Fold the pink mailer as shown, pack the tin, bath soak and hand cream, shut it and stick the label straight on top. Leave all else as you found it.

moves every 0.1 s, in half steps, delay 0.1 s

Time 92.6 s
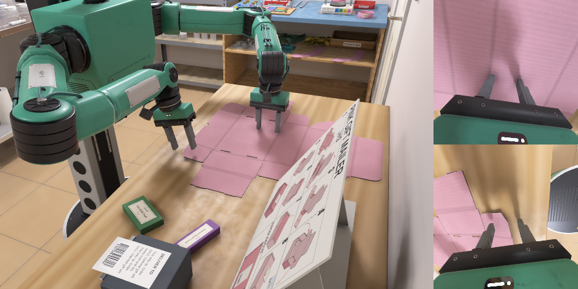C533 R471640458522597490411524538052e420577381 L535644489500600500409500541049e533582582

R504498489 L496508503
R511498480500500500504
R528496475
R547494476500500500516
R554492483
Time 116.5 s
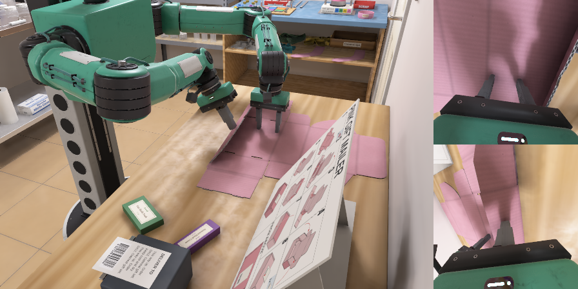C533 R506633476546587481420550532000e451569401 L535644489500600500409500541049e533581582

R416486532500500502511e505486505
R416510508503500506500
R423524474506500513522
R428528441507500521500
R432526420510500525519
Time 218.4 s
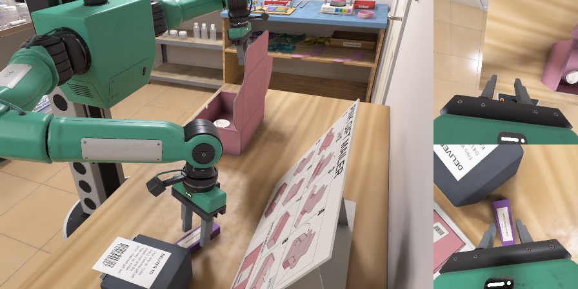C533 R482641374489599490432500573046e396574374 L520612558513599494462500408040e508569653

R498502500
hold
R498498500500500500489
hold
hold
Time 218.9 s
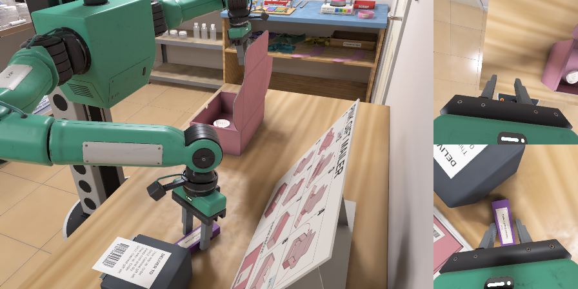C533 R482643374490599490432500573044e396574374 L520612558513599494462500408040e508569653

hold
hold
hold
R498498502500500500497
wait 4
R500496500500500500497
R500472500500490500500
R500430500500476500500
R499398504500464498500e492462501
R498388511500460498500
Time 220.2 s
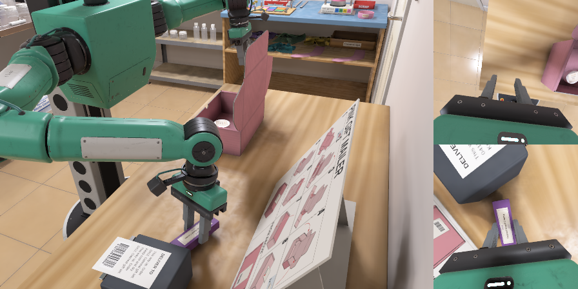C533 R483637374490599490426500567033e395573374 L521612558513599495462500408040e508569653

R499398529500460500500
R499416557500462502500
R497444584500462502500
R496470602500460500500
R494492610500460500500
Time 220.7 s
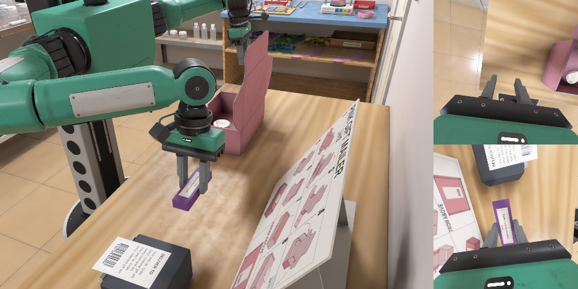C533 R482614384495599487407500538033e394565375 L520612558513599494462500408040e508569653

R496500612500460500500e525490504
R496502610500462500500e534488507
R496500612500462500500e540490508
R494498610502462500500e542490509
R494500612502460500500
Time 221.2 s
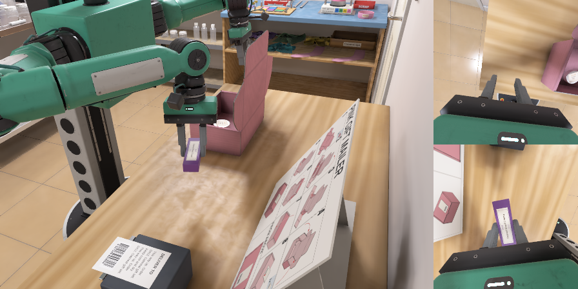C533 R481614413500599485400500503033e400562376 L520612558513599494462500408040e508569653

R498500610502460500500
R504500611500460502500
R514500609500462500500e582484529
R524500610502460500500e589484536
R533500606502460500500e594488543
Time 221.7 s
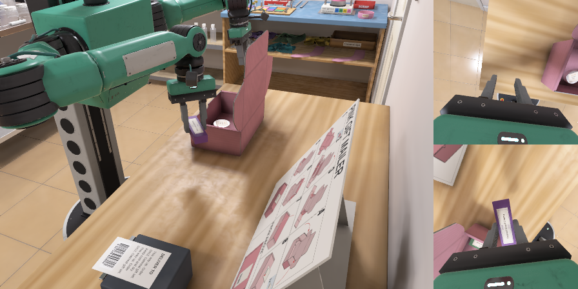C533 R481614438504599486404499471033e417559381 L520612558513599494462500408040e508569653

R545500602502460500500e597492551
R552500597500462500500
R556500596500462500500
R556500596502460500500
R556500594502460500500
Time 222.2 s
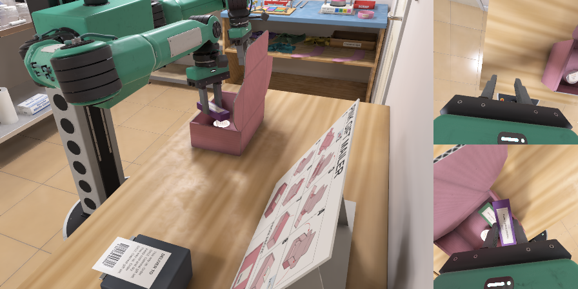C533 R494614468508599488422499437033e441557395 L521612558513599494462500408040e508569653

R556498594502460498500
R556500594500460498500e571500574
R554500593500462498500e565498577
R553500591502462498500
R539500569502472500500
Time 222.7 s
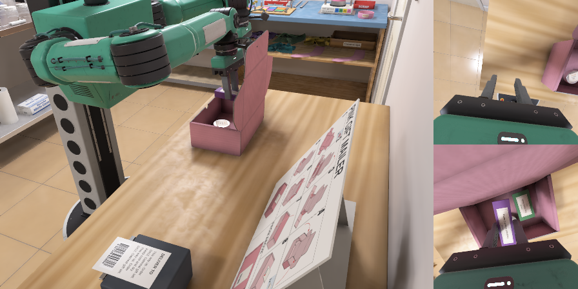C533 R507615490511599492447499415033e460557414 L521612558513599494462500408040e508569653

R518498534500486500500
hold
R497496496502500498500
R497498496
hold
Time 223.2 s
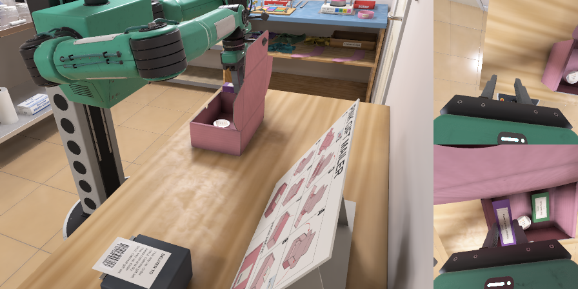C533 R514615502513599494461500408033e466558422 L520612558513599494462500408040e509569653

R500520498
R503556495
R503584495
R502594498
R498584500
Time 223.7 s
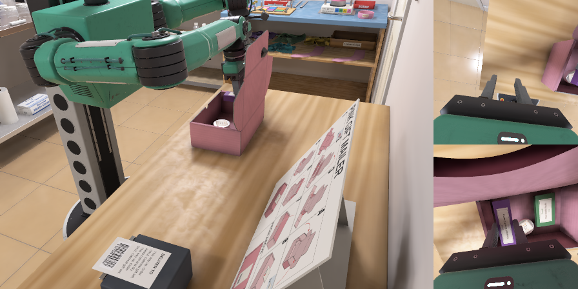C533 R515622501513599495461500408033e467563422 L520612559513599494462500408040e508569653

R496568501
R496546501
R498532498
R498518498500500500512
hold
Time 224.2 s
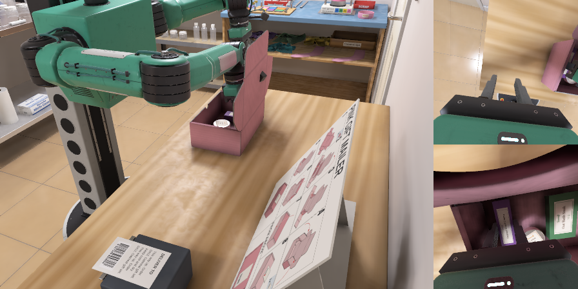C533 R515642501513599495461500408033e468573422 L521612558513599494462500408040e508569653

hold
hold
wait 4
R497498496
hold
hold
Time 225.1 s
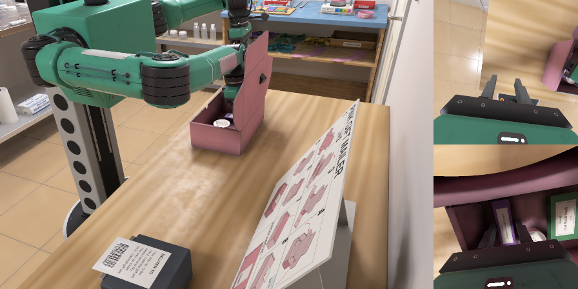C533 R515642501513599494461500408045e468573422 L521612558513599494462500408040e508569653

hold
R492462503509514503500
R488426504515528506497
R486406502517534507500
R482408501518534509500
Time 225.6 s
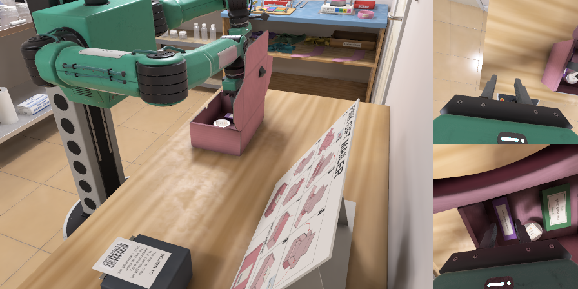C533 R514633501510600500450505414042e467571420 L521612558513599494462500408040e508569653

R474412490518536509500
R464420476520536509500e462476453
R454436455519536507500e448480440
R448450444519536507497
R445466436518534509500
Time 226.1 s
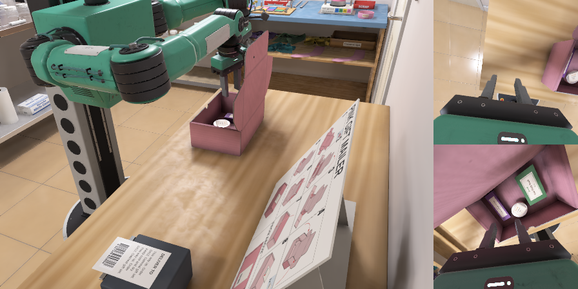C533 R506613495505599514425513436042e458564410 L521612558513599494462500408040e508569653

R443472434518534509500
R443476434518534509500
R444476432518536509500
R448476427518536509500
R458474426520534509497e402510445
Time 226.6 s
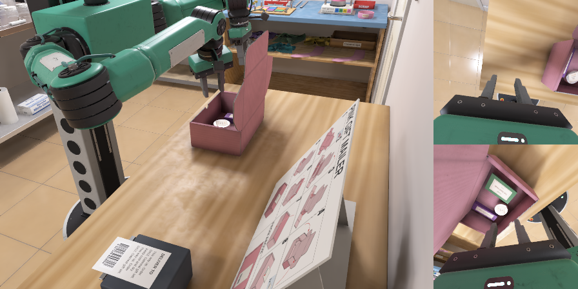C533 R492606478504596529407515465039e437566391 L521612558513599494462500408040e508569653

R480470426520534509500
R505466428517534507500
R529468439515532508500
R541470451513528508500
R530482471509518505500
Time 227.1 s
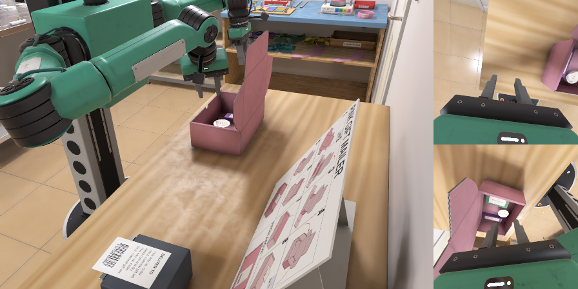C533 R492599460508590542401511496036e417568380 L520612558513599494462500408040e508569653

R511492490
hold
hold
R498500500
hold
R498500500
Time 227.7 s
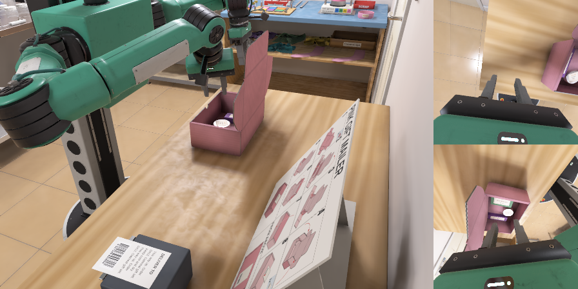C533 R495597458509589544400510502036e417569380 L520612558513599494462500408040e508569653

R498500502
hold
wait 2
B496500500
B485499501
B470498503
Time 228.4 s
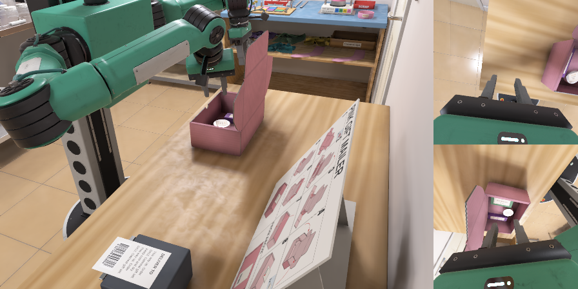C533 R495598458509589544400509502036e417569380 L520612558513599494462500408040e508569653

B455496505
B445496505
B441495505
B443496505
B451496505
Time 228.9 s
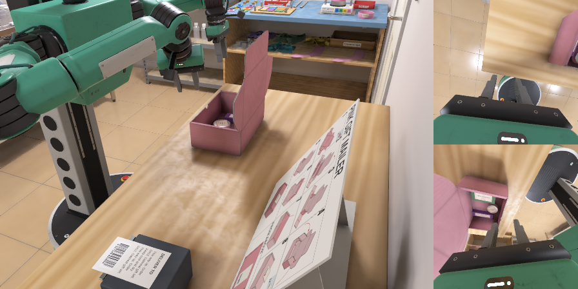C533 R477597467509589544400510500036e397568388 L501611567513599495463500407040e485569663

B462497504
B478498502
hold
hold
hold
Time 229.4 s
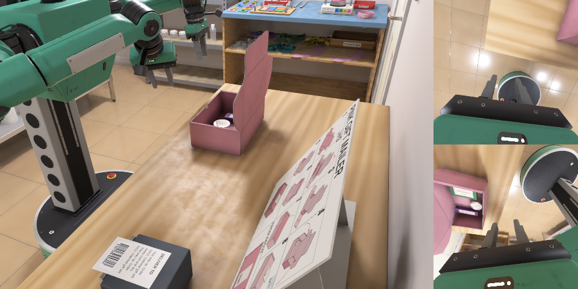C533 R459597474509589544401510499036e384569394 L482611575514599495464500407040e468569669

hold
hold
hold
hold
hold
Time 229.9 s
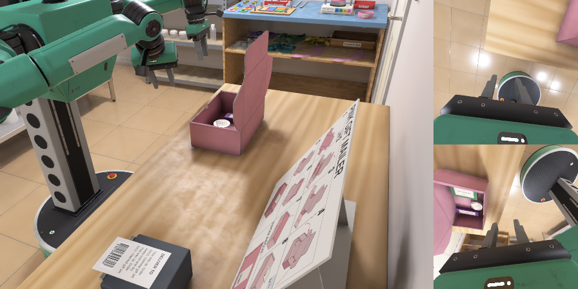C533 R459597474508589544400510499036e384569394 L482612575514599495464500407040e468569669

R511498480502504500500 L519484481502516500500
R524496462504508501500 L538470459502532502500
R534496448505510503500 L548464446503540504500
R534498450505510503500 L548466448505540503497
R533498452504510501500 L549466452504540501500
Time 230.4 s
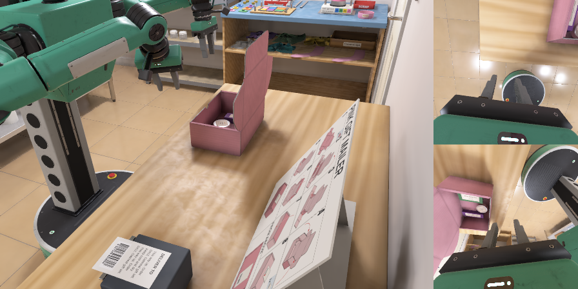C533 R464597467509588546400508504036e383570393 L489607568511599494448500415040e474567663

R533496452504510501500 L547464452502540500500
R532496450504510501500 L547464450502540502500e531480442
R533496452504510501500 L549464450504540501500
R533496452504510501500 L549464450504540501500
R535496452504510501500e511498504 L547466450502540502500
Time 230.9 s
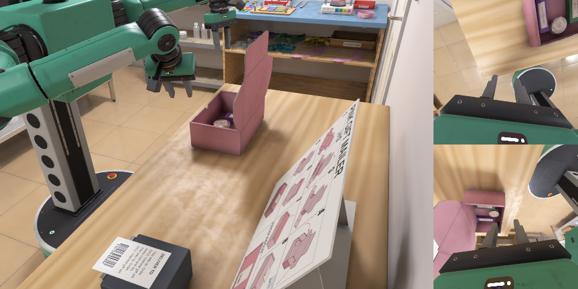C533 R473597455512587549401506513036e383571393 L502598555506600494421501439037e482563648

R535498452504512501500e511500504 L549466452502540502500
R535498452504512501500e515500506 L549466452502542500500
R537498453504510501500e522504509 L549464452502542500500
R540496459504510501500e526498512 L549466452504540501500
R545498464504510501500 L551470451504540501500
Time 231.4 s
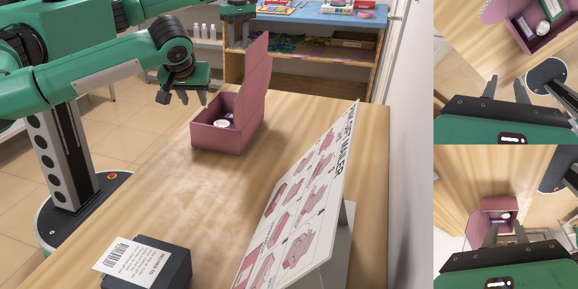C533 R483597442515585551403503522036e386571395 L516590542503600495404501472037e489558631

R549496468504510501500 L553472453504540501500
R553496475504510501500 L555474455502540502500
R554498481504510501500 L558484456502540502497e506486422
R559500486504510501500 L560492456502540500500
R558506495504510501500 L558500456504540499500
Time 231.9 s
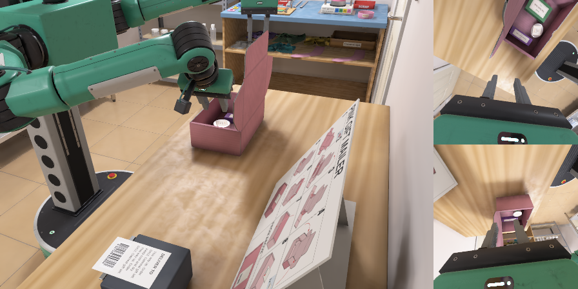C533 R496596434518583554405500531036e396571399 L530584530498600498400498508034e492555611

R546518511504512501500 L539518455504540501500
R532524523504510501500 L521528454502536502500
R515518518502506502500 L505522471502522500500
L498508490500510498500
hold
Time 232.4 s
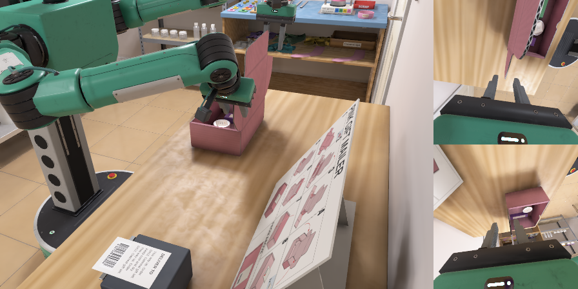C533 R507601436520581555408497538036e404573405 L540588519496600502408496538034e492556594

L499498504
hold
hold
R498496502
hold
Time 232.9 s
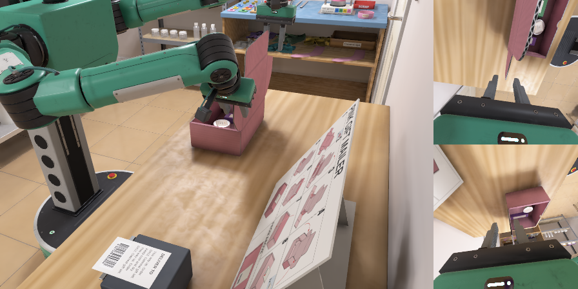C533 R507601436520581555408497539036e404573405 L540588519497600501408497539034e492556594

hold
hold
R498514514 L496518503
R498530527 L494536503
R498540535 L493548505
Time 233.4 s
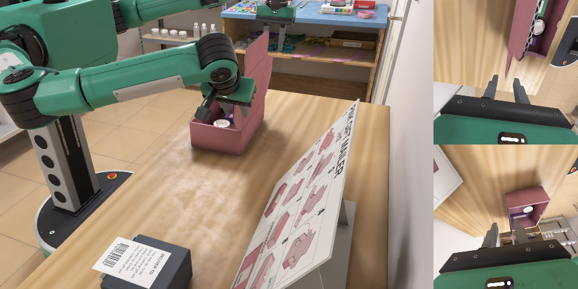C533 R507601437521581555408497539036e404573405 L540589519497600501408497539034e492557595

R497534531 L494542503e505518503
R495520521 L494526503
L496506503
hold
R498498500500502500494 L498498500500500500494
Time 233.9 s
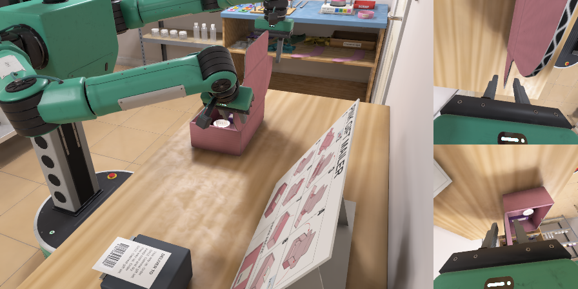C533 R507609443520581555408497539036e403577404 L539597519497600501408497539034e493560597

hold
R498498500500500500494 L498498502500500500494
R498498502 L498498502500500500494
R498498502500500500494 L498498502500500500494
L498498500500500500494
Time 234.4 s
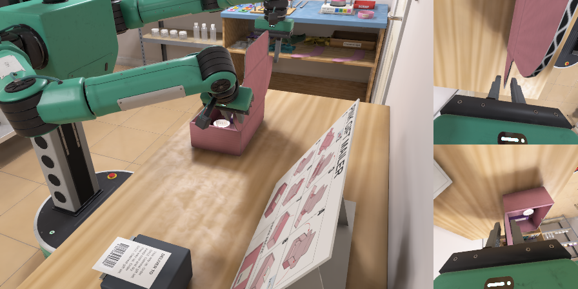C533 R507609442521581555408497539024e403577404 L539597519497600501408497539022e493560597

R498498500500500500494 L498498502500500500494
L496498503500500500494
R498498502500500500496 L498498502500500500496
L498498500500500500497
R498498502500500500497 L498498500500500500497
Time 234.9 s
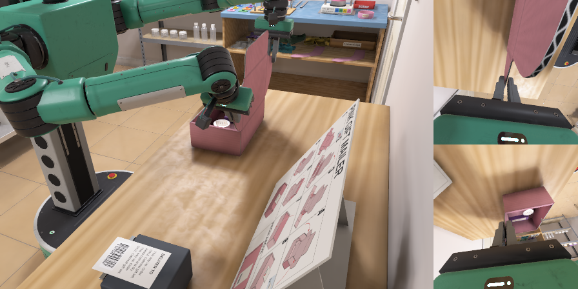C533 R507609442521581555408497539005e403577404 L539597519497600501408497539008e493560597

hold
L496498503500500498497
hold
R496498503500502500500 L496498503500498500500
R493498505500516500504 L490498504500484500504
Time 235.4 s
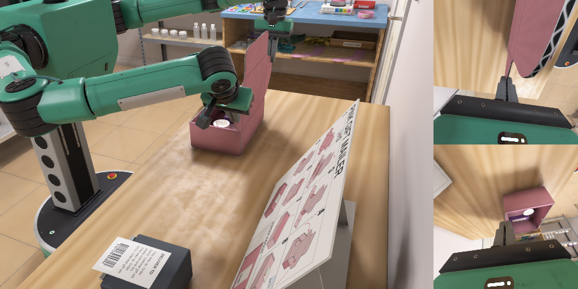C533 R507609442521581555408497539002e403577404 L539597519498600501408497539002e493560597

R485498508498530498500 L483498507500470498500
R482498511498538498500 L479498507500462498500
R480496513500538498500 L479498505500462498500
R484498515500538500500 L479498505500462500500
R484498515500538500500 L478498504500460500500
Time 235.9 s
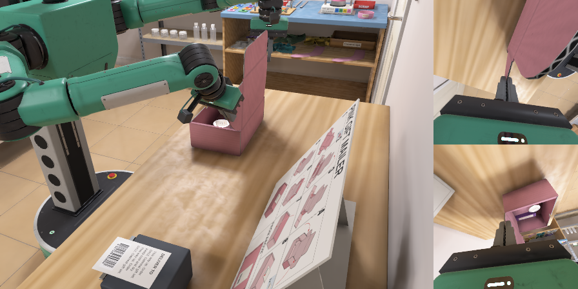C533 R504609444534581547420498560002e395576399 L535597520499600501401498516002e494561601

R484498517498538500500e476478490 L478498502500460498500e499496506
R486498516498538500500 L478498500500460498500e499492504
R487498518498538500500 L478498500500462500500
R489498518500538500500 L479498497500462500500
R489498518500538500500 L479498497500462498500
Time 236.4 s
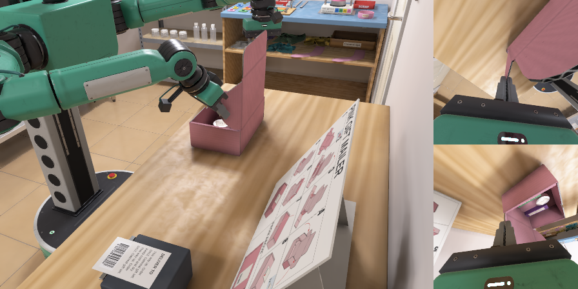C533 R501609448549581532446500584002e388571395 L530597520499600501402499481002e493560604

R491498520500538500500 L479498495500460498500
R491498520500538500500 L479498495498460498500
R493500519500538500500 L481500493498462498500
R495500519500538500500 L482500491498462498500
R497500521500540500500 L482498489498462498500e499494494
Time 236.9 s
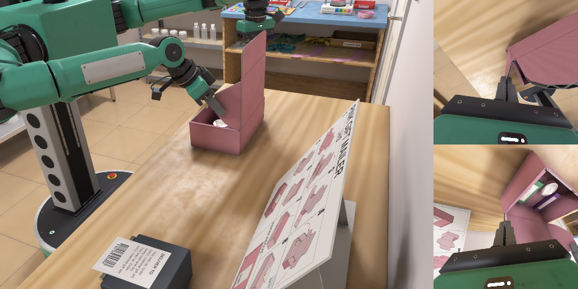C533 R498609452558580513477500597002e388566396 L525598519500600500414500448002e493560605

R497498521500538500500 L482498489498462498500
R497498521500538500500 L484500488498462498500
R499500520500538500500e540484524 L484500488498462498500
R501500520500538498500 L486500488498462498500
R501502520499538496500 L484500488495462495500
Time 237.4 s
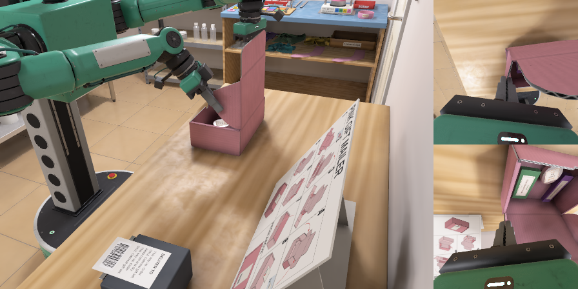C533 R498609456560580494509501600002e395562400 L522598516501600500434500425002e493559603

R499502520499536492500 L482502489495464493500
R497506519498532488500 L478506491492468487500
R493510517495528483500 L477510496489472484500
R490512516495520479500 L476512500487478480500e499498529
R490514514492514477500 L476514504486484476500
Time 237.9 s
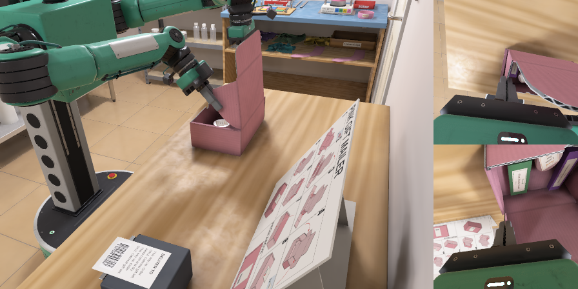C533 R498610461561574474540500592002e404562406 L517599513509600496461500408002e493559606

R489516510492508475500e511520504 L477518506488492474500
R487518506490504473500e509522505 L479520507487496472500
R487518506490500475500e504522499 L479520509490502473500
R488516504491496479500e500520498 L483518509492504477500
R492512501491494483500 L487514508495506481500
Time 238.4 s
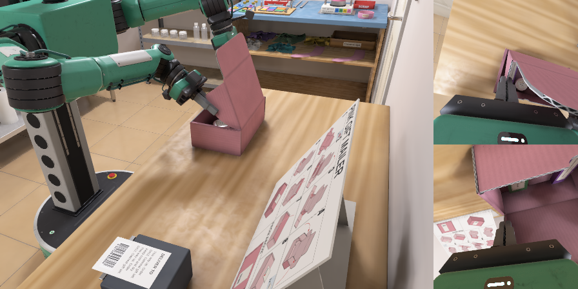C533 R496614463575554462547497588002e407567407 L511604514534593486469496405002e492559615

R492510499492494487500 L491512508497506484500
R494506499495496493500 L495506505499504492500
L496502503499502496500
L498498500
hold
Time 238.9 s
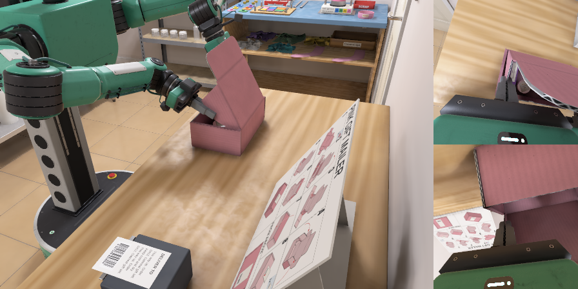C533 R494616463582543462543498590002e406569406 L510607516543588481465497406002e492561618

hold
hold
hold
L498496498
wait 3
L498498500500500500520
hold
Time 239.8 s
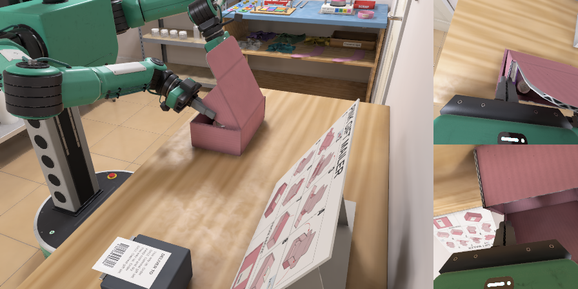C533 R494616463582543462544498590002e406569406 L509607515543588482465498406002e492561618

hold
hold
L493484505502508502505
L484462517507522503500
L484444529511534504505
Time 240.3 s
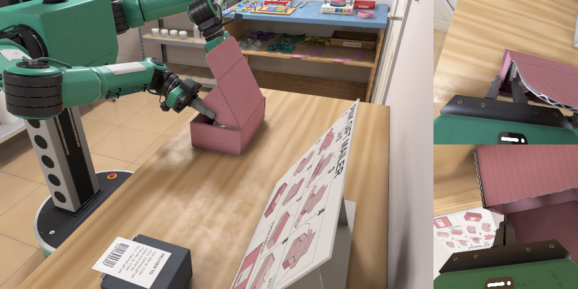C533 R494617463582543462544498590002e406569406 L509607515543588482465498406027e492560618

L492442538513538504500
L507446541513540506505
L519450542513538506500
L529452532513538504505e491484522
L538452512513538504500
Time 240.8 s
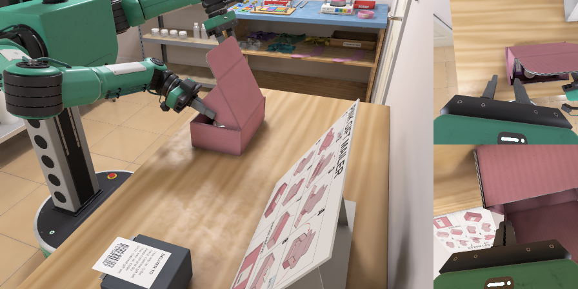C533 R494617463582543462544498590002e406569406 L509593525532592479435505424037e489556628

L544452497513538504505
L546458484513538504500
L547458478513538504505
L547458476513538504500
L539462467513538504505
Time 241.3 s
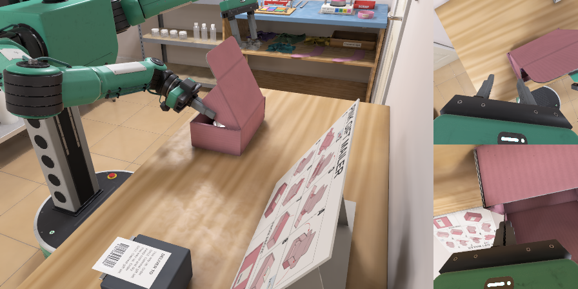C533 R494616463582543462544498590002e406569406 L521581524521596480413508451052e489552623

L529468457512538502500
L511476445512540502505
L492488438513538504500e497482417
L478498437511538504505e497488419
L469502436511538502500
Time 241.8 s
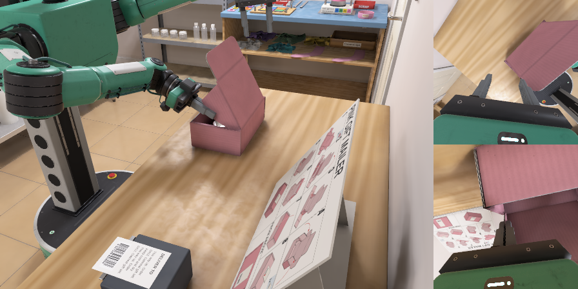C533 R494616463582543462544498590002e406569406 L527574512510598485401508485062e490548604

L468506438513538504505
L466508439513538504500
L468506438513538504505
L468506440511538504500
L471506446511534502503
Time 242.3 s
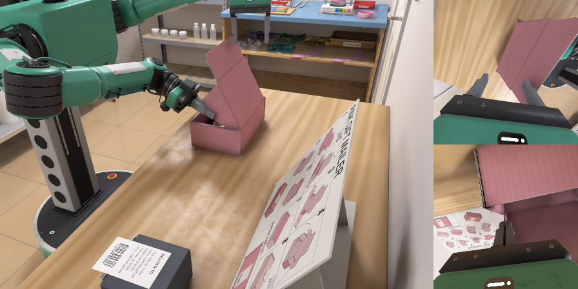C533 R494616463582543462543498590002e406569406 L520576496503600494402504520077e489547583

L477504459509526503500
L484502476504516501500
L493500493e493494483
Le497496494
L498496502500500500500
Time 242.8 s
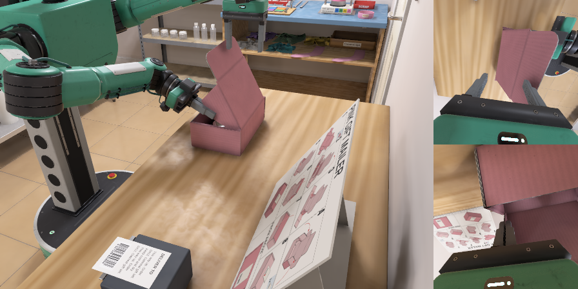C533 R494617463582543462543498590002e406569406 L515577486500600500408500539080e485547571

L498498502
hold
L489504508
L472516515
L461528521
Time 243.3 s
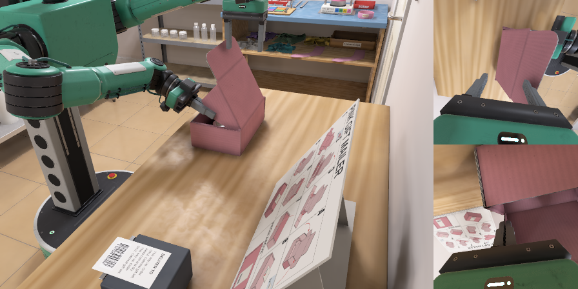C533 R494617463582543462543498590002e406569406 L514578487500600500408500539080e485547572

L461536521
L466546518500502500500
L472554515e512522524
L481558509e510526515
L493558505e509530507
